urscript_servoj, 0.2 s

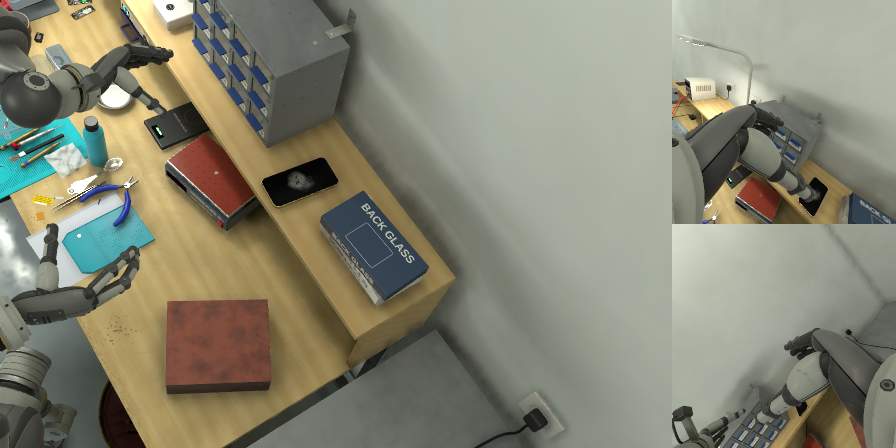R joints 95 19 -52 127 -144 67 -34, 464 141 638, 5 100 0, 100 -5 -3, 81, tips 13 -10 103, 18 89 104, 3 90 105, -11 90 102, -24 88 86. L joints 32 128 1 133 -115 87 -19, 454 443 583, 81 24 -54, 22 -97 -10, 81, tips 13 10 103, 18 -89 104, 3 -89 105, -11 -90 102, -24 -88 86. Torso joints 246. Camera 705 -232 1466, 4 50 -86, 97 19 16
servoj([1.6643, 0.3232, -0.9105, 2.2163, -2.5177, 1.1671, -0.5937]) # right
rq_move(0) # right
set_thumb([0.013, -0.010, 0.103]) # right
set_index([0.018, 0.089, 0.104]) # right
set_middle([0.003, 0.090, 0.105]) # right
set_ring([-0.011, 0.090, 0.102]) # right
set_little([-0.024, 0.088, 0.086]) # right
servoj([0.5641, 2.2377, 0.0127, 2.3238, -2.0127, 1.5243, -0.3390]) # left
rq_move(0) # left
set_thumb([0.013, 0.010, 0.103]) # left
set_index([0.018, -0.089, 0.104]) # left
set_middle([0.003, -0.089, 0.105]) # left
set_ring([-0.011, -0.090, 0.102]) # left
set_little([-0.024, -0.088, 0.086]) # left
set_torso([0.246])

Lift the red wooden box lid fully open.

servoj([1.6353, 0.3201, -0.9025, 2.2052, -2.5191, 1.1588, -0.6151]) # right
servoj([0.5280, 2.2322, 0.0262, 2.3187, -2.0198, 1.5275, -0.3308]) # left
set_torso([0.248])
